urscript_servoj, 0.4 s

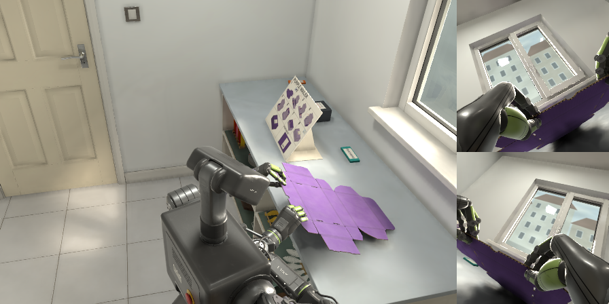R joints 48 -2 -94 100 -54 -86 90, 441 176 928, 87 27 -41, 42 4 91, 0, tips 15 39 124, 25 52 125, 4 51 124, -12 48 121, -28 51 109. L joints 6 21 32 97 107 -63 -67, 495 341 928, 71 -56 -42, -37 21 -90, 0, tips 16 -38 124, 22 -51 126, 4 -51 124, -12 -49 121, -28 -49 109. Torso joints 353. Base. Camera -291 -613 1905, 41 72 -56, 87 -49 1
servoj([0.8384, -0.0386, -1.6327, 1.7459, -0.9389, -1.5047, 1.5727]) # right
rq_move(255) # right
set_thumb([0.015, 0.039, 0.124]) # right
set_index([0.025, 0.052, 0.125]) # right
set_middle([0.004, 0.051, 0.124]) # right
set_ring([-0.012, 0.048, 0.121]) # right
set_little([-0.028, 0.051, 0.109]) # right
servoj([0.1032, 0.3639, 0.5636, 1.6945, 1.8732, -1.1013, -1.1655]) # left
rq_move(255) # left
set_thumb([0.016, -0.038, 0.124]) # left
set_index([0.022, -0.051, 0.126]) # left
set_middle([0.004, -0.051, 0.124]) # left
set_ring([-0.012, -0.049, 0.121]) # left
set_little([-0.028, -0.049, 0.109]) # left
set_torso([0.353])
set_base([0.000, 0.000, 0.0000])

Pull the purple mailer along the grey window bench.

servoj([0.6638, -0.0413, -1.6257, 1.5574, -1.1739, -1.3799, 1.6883]) # right
rq_move(254) # right
set_thumb([0.012, 0.064, 0.113]) # right
set_index([0.020, 0.039, 0.118]) # right
set_middle([0.004, 0.047, 0.121]) # right
set_ring([-0.011, 0.044, 0.118]) # right
set_little([-0.027, 0.051, 0.109]) # right
servoj([0.0905, 0.2823, 0.6015, 1.5153, 1.9536, -1.2009, -1.4309]) # left
set_thumb([0.015, -0.064, 0.113]) # left
set_index([0.019, -0.032, 0.117]) # left
set_middle([0.004, -0.046, 0.121]) # left
set_ring([-0.011, -0.044, 0.118]) # left
set_little([-0.027, -0.049, 0.109]) # left
set_base([0.000, 0.000, 0.0001])
